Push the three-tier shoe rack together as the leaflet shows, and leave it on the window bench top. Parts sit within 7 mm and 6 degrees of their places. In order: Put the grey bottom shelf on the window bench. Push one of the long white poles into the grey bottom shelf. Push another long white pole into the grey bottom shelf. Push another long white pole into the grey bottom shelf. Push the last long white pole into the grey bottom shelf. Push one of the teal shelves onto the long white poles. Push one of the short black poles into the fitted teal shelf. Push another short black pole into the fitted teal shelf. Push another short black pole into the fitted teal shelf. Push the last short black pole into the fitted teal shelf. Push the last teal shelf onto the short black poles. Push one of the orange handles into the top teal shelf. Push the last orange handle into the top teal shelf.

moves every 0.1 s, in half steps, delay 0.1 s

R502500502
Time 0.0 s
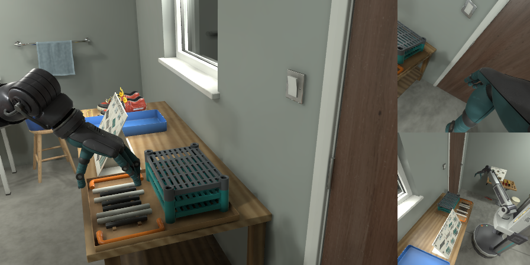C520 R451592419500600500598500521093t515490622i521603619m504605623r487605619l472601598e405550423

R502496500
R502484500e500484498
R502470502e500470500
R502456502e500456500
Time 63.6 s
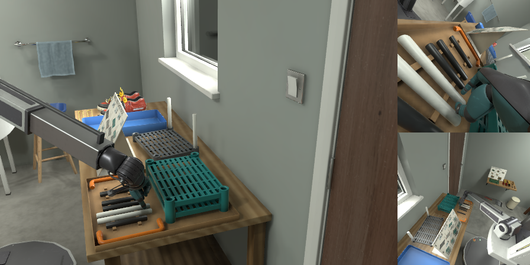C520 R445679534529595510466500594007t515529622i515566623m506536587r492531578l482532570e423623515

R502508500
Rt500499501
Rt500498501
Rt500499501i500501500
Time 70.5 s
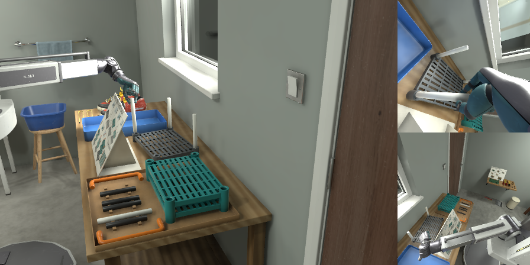C520 R411629702507585448600498509000t515534622i516565623m507533578r492530570l483531562e366584702

R502500496
hold
hold
hold
R506500492
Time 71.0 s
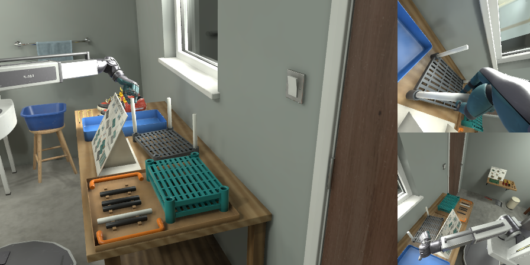C520 R411629702507585448600498509000t515534622i516565623m507533578r492530570l483531562e366584702

R508502486
R506506488
R502510496
R502516500
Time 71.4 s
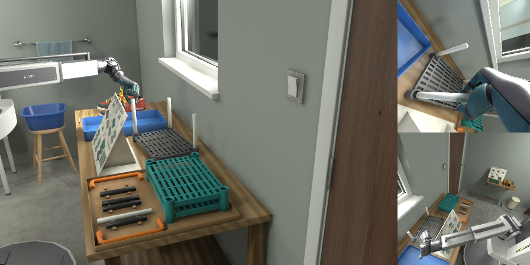C520 R412630700507585448600498509000t515534622i516565623m507533578r492530570l483531562e366584700

R502518500
R502512498
hold
hold
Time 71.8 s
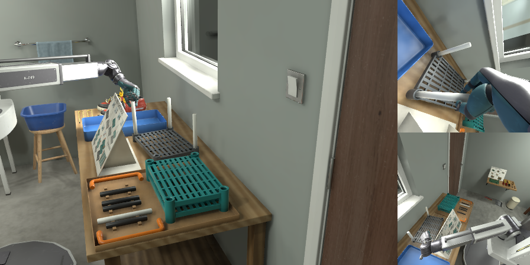C520 R412633700507585448600498509000t515534622i516565623m507533578r492530570l483531562e366587701

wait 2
R500504502
R500508506t500504499i500497500r500499500
R500510506t500502500i500499500r500499500l500500501
R500508504t500499500i500501500r500500499l500500499
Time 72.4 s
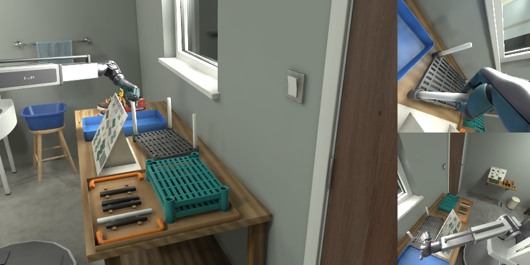C520 R411634701507585448600498509000t515534622i516565623m507533578r492530570l483531562e366588701

R502506502r500501499l500500499
R502506500i500501500l501500500
Rt500499500i500501500
Rt500497500i500503500l500500501
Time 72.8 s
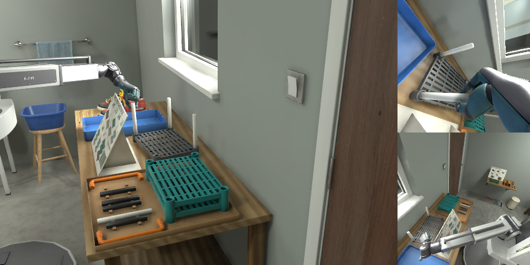C520 R411636702507585448600498509002t515532622i516566623m507533578r492530570l482531562e366589702

Rt500493500i500506500m500501503r500500502l500500502
Ri499505500r500500505l500501504
Ri499502500m500502505r500500505
Rr499500505l500501504
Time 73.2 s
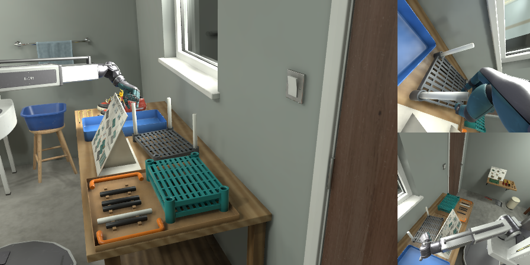C520 R411636702507585448600498509009t515528622i516570623m507534579r492530571l482531563e366589702

Ri500499500m500501503r499501503l500501505
R502494498m500501503r500501503
R502482498m499501503
R504466494500502500500
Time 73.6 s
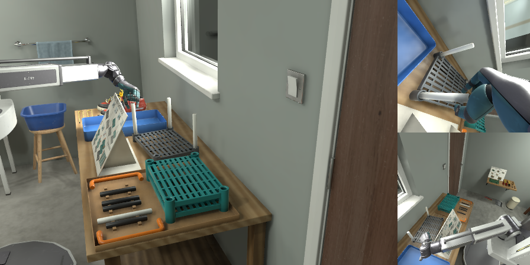C520 R411636702507585448600498509012t515525622i515570623m507535584r491531577l482532569e366589702

R506452486502504500500t500502500m500501502l500500501
R514448462504510502500t500504500i500496500l500500501
R523456430508516502500t501506498i501495499r500500499
R531466404510522502500t502516495i502485497m500499497r500499496l501499498
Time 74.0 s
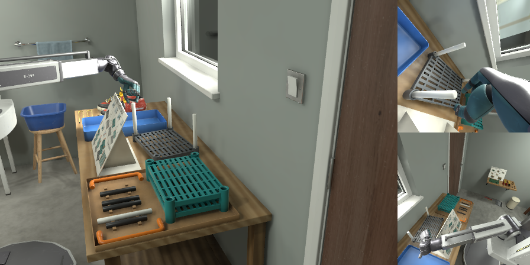C520 R412628700505586449600498507012t515526622i515570623m506536586r492531578l482532570e368581699

R537474386512526502500t500501500i500499500m499500500r499500500l500500501
R538476379512528502500t500505499i500495500m500499499r500500499l501500500
R538478379512528502500t501511496i502488497m500499497r500499496l501500498
R540478377512528502500t499495501i499504500m500500501r500500501l500501501
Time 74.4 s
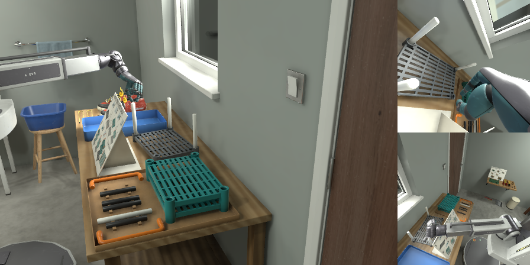C520 R419621675494590457599500487000t516534621i516563622m506536586r491531578l482532570e376574680

R540478375512530502500t499493502i499507501m500501502r500500501
R538478375512530502500t499488503
R536480378512528502500
R534486374512532500500
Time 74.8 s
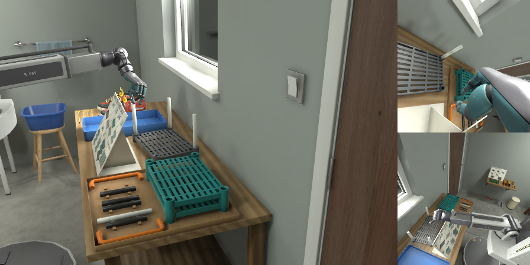C520 R427616650485594469594504466004t515531621i515565622m506536587r492531578l481533570e387568658

R528496374512536498500i500501500
R520506374512538496500
R514514374512540492500
R508522372512542492500
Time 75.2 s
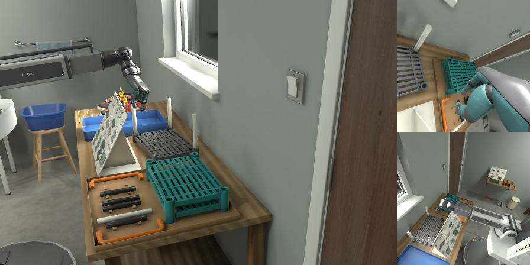C520 R432615623479596483582508444007t515529621i515566623m506536587r492531578l481533570e395565635

R502530374510540492500
R494540378506532492500
R487548384502522492500
R481554386500516492500
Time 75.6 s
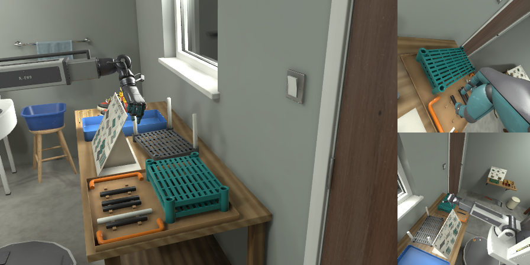C520 R433621597482598497564509423008t515529621i515566622m506537587r492531578l481533570e397570612

R479560388498514494500
R477562390498514494500
R477560392498512492500
R477562390498512492500
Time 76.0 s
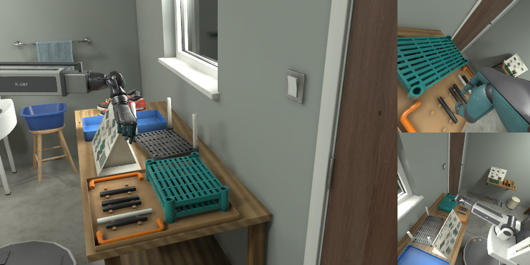C520 R428633573487599499555507417008t515529621i515566622m506537587r492531578l481533570e392580593

R477562390498512494500
R479560392498512494500
R479562392498512492500
R477562394498512492500
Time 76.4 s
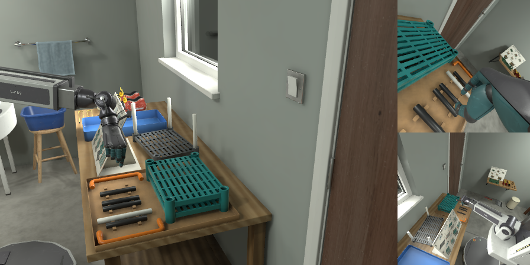C520 R423646549492600500547504412008t515529621i515566622m506537587r492531578l481533570e387591575

R477562392498512494500
R479562394498512494500
R481562400498512494500
R485562422498510496500
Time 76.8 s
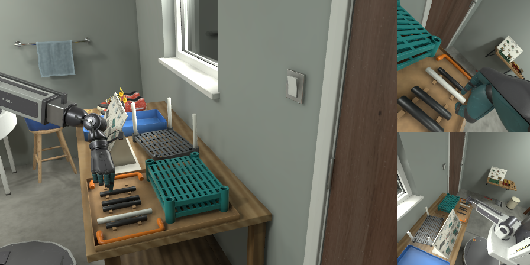C520 R418658529497600501540502408008t515529621i515566622m506537587r492531578l481533570e382602557

R489564448498506498500
R496554474498502498500
R500540490
R502522500
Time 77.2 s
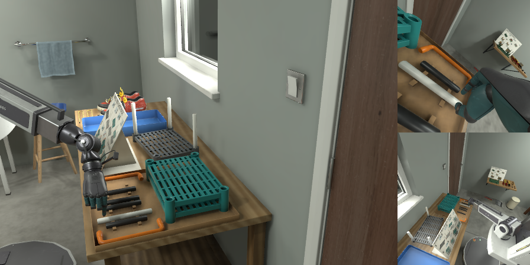C520 R415672514500600501534501406008t515529621i515566622m506537587r492531578l481533570e381614547

hold
R502502502
hold
hold
hold
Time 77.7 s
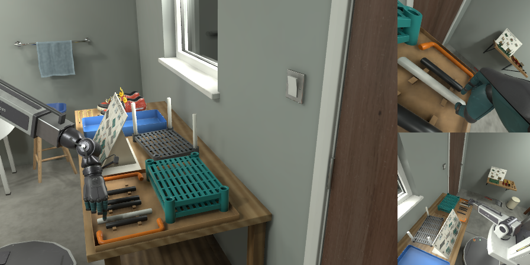C520 R415675513500600500534500406008t515529621i515566622m506537587r492531578l481533570e381616547

hold
hold
R502500502
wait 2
R500502500
R500504500500502500500
R498506498
R500512498
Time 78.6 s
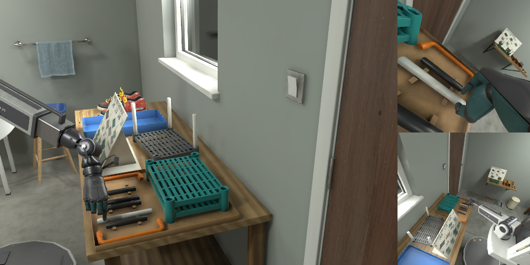C520 R415676514500600500533500406008t515529621i515566622m506537587r492531578l481533570e381616547

R500518500
R500520502500500502500
R502518500
R502514500
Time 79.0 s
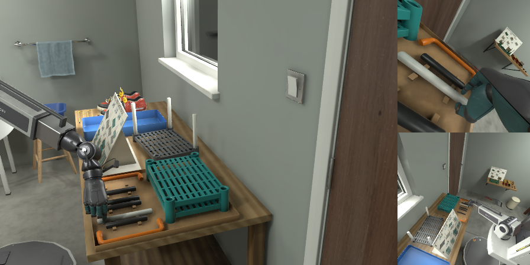C520 R415679513500600500533500406008t515529621i515566622m506537587r492531578l481533570e381619547

R502510500
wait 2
Rt500503500i500501500
Rt500504500i500499500
hold
Rt500504500i500499500
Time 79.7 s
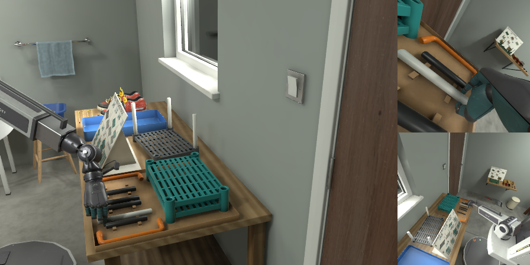C520 R415681513499600500533500406006t515530622i515566623m506537587r492531578l481533570e382621547

Rt500504500i500499500
Rt500504500i500499500
Rt500505500
Rt500500499i500498500
Ri500497500
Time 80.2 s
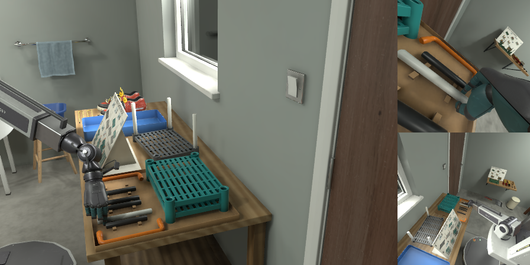C520 R415681513499600500533500406004t515532622i515565623m506537587r492531578l481533570e382621547

Rt500500499i500496499
Rt500505499i500498500m500499499r500500499l501500500
Rt500507499i500498500m500498496r500499496l501499497
R502498500l501499496
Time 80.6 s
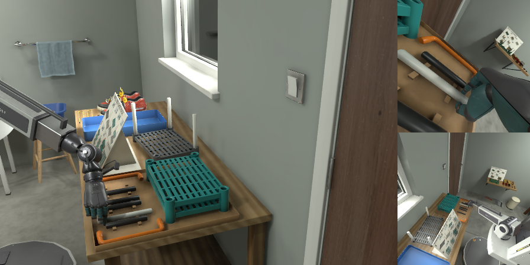C520 R415681513499600500533500406004t515531622i516563622m506536587r492531578l482533570e382621547

R502492500t501505499m500498496r500499496
R502474500t501505499i500496499m500499496r500499496l501499497
R502450500r500499496
R500430500t501504499m500500497l501500498
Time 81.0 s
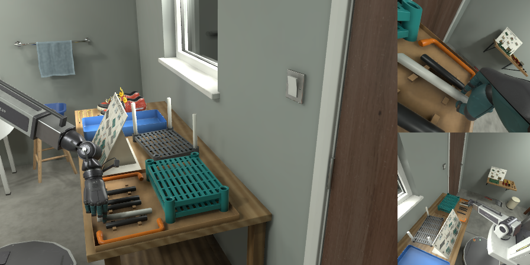C520 R415677513500600500533500406001t515533622i515564622m506534581r492530573l482531566e381619547

R500418502m500500498r500500497
R502412502
R502412500
R502412500
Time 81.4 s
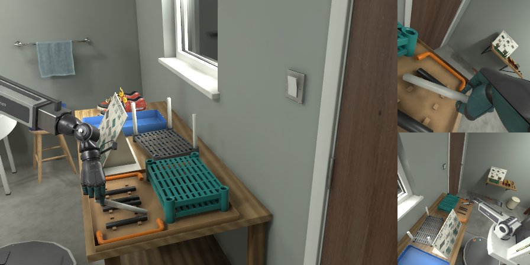C520 R415659513499600500533500406001t515533622i515564622m506534579r492530571l483531564e381604548

R502412500
R502414500
R502416500
R502428500
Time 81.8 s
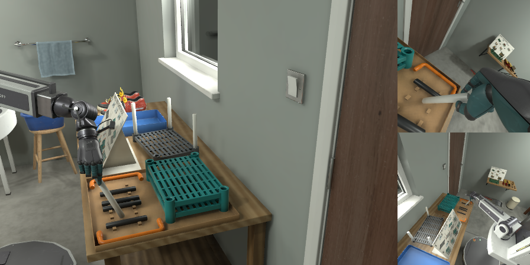C520 R415640513499600500533500406001t515533622i515564622m506534579r492530571l483531564e380588548

R502448500
R502470500
R502488500
hold
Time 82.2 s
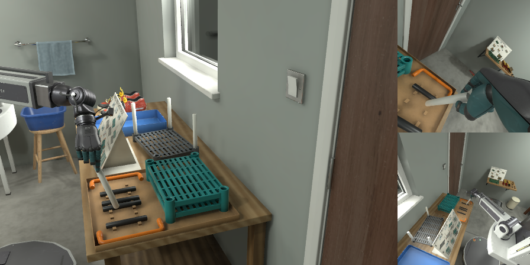C520 R415630513499600500533500406001t515533622i515564622m506534579r492530571l483531564e380579548

hold
hold
hold
R504498516498498502500t500507498i501493499m500499498r500500498l501500499
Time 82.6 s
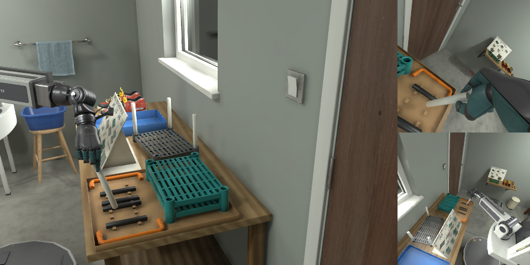C520 R415630513499600500533500406001t515533622i515564622m506534579r492530571l483531564e380579548

R508494538496496506500m500499496r500500496l501500498
R517488566494494514500m500499496l501500497
R523484590492492520500t501507498m500499496r500500496
R525482606490492522500r499500496l501500498
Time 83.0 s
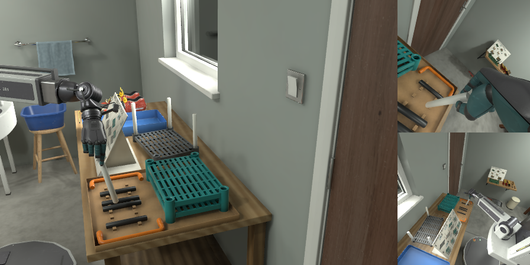C520 R416628521494600497536499407001t515533622i516563622m506533576r492530569l483531561e382578555

R527480616490490522500
R528480618490490522500
R527482616492490522500
R532484618492492520500
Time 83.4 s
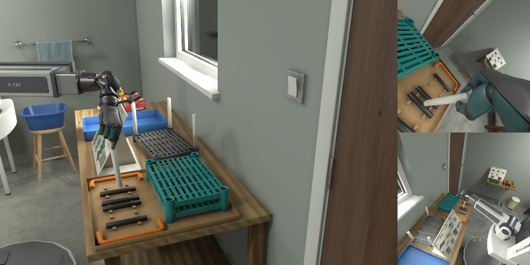C520 R421623547477597487543498410000t515533622i516563622m507533574r492529566l483531559e392575576

R534486618494494516500
R535488616498496510500
R537490614500496508500
R539492614500496506500
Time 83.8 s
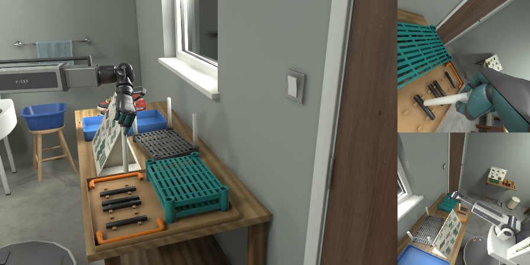C520 R428620572469593482547498412000t515533622i516563622m507533574r492529566l483531559e402573599

R539494614
R539498612
R541504609504500496500
R541508609506502492500
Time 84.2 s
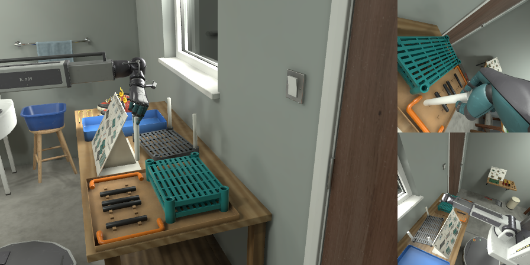C520 R436619597468593481548499412000t515533622i516563622m507533574r492529566l483531559e411572620

R541510609506504490500
R539512608506504490500
R537516600508502490500
R529524578506502492500
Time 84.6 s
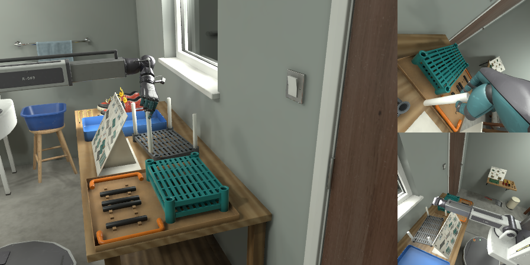C520 R444622620474595484546498411000t515533622i516563622m507533574r492529566l483531559e418573640

R521530552504502494500
R512530526
R504524508
R502512500
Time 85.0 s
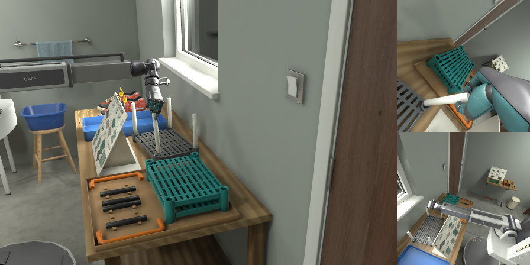C520 R448627630477596487545498411000t515533622i516563622m507533574r492529566l483531559e422578650

hold
hold
hold
hold
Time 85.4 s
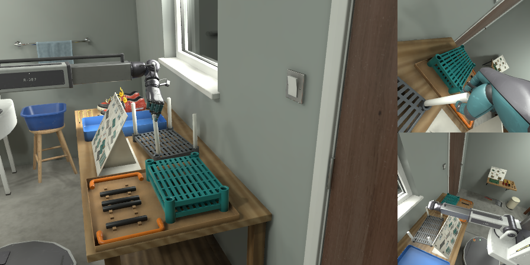C520 R448629631477597487545499411000t515533622i516563622m507533574r492529566l483531559e422579650

R500500498
hold
R500500496
hold
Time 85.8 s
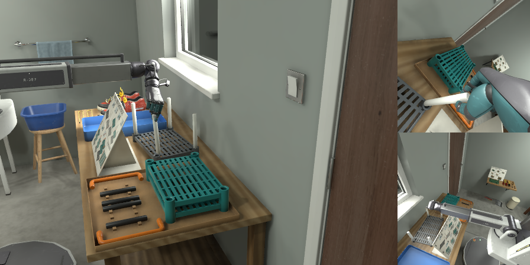C520 R448629631477597487545499411000t515533622i516563622m507533574r492529566l483531559e421579650

hold
hold
R492500492
R484502486
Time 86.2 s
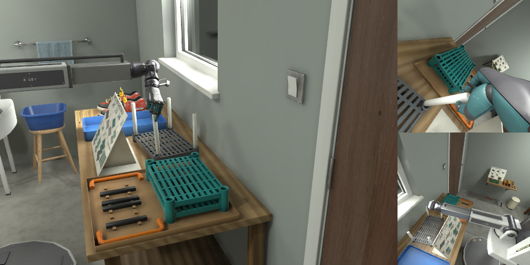C520 R448629630477597487545499411000t515533622i516563622m507533574r492529566l483531559e421579650

R488502488
R496500494
hold
hold
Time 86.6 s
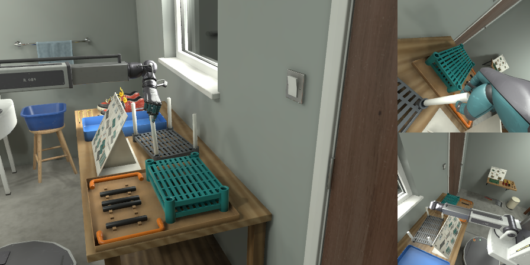C520 R446629629477597487545499411000t515533622i516563622m507533574r492529566l483531559e419579648

hold
R504504500
R506506502
R504510500
